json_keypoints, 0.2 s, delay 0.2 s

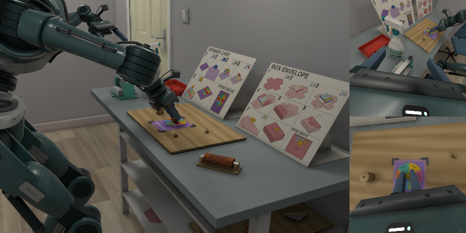R 491 -71 40, 55 20 -81, 34 -94 1, 14. L 367 394 241, 55 -64 -54, -77 -64 -3, 110. Base. Camera 126 -1200 456, 29 90 -33, 95 -30 1
{"right": {"points": [425.1, -94.5, 137.3, 485.7, -55.1, 40.0, 497.2, -86.8, 40.2]}, "left": {"points": [300.8, 471.2, 305.9, 316.6, 353.0, 239.5, 416.9, 435.6, 243.5]}, "base": [0.0, 0.0, 0.000]}

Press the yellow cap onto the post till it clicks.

{"right": {"points": [425.1, -94.5, 136.3, 483.0, -48.1, 39.0, 499.7, -93.8, 39.2]}, "base": [0.1, 0.0, 0.000]}
